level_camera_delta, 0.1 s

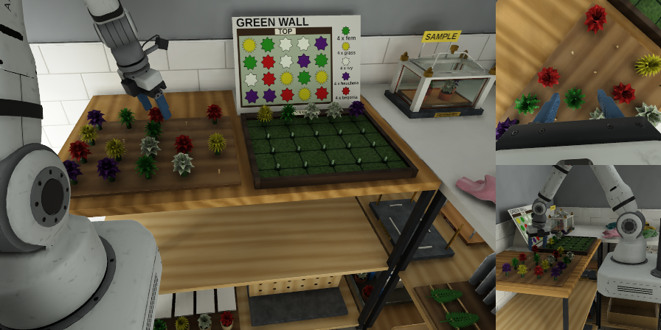R -235 393 726, 17 96 21, 79 0 -61, 68. Base. Camera 499, 1 62 78, 100 -2 0

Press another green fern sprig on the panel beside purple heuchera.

R485507497500500501500 B500500500
